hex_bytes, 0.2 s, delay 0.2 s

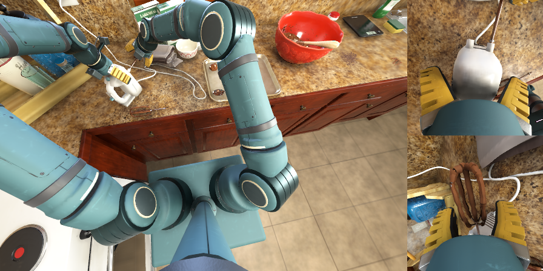R -305 445 592, -63 71 31, 69 70 -19, 63. L -379 452 466, 11 97 23, 91 0 -41, 87. Camera 575, 0 92 38, 100 0 0

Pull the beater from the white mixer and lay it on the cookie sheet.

7FA8028048008008004978017FC802800800800A8F
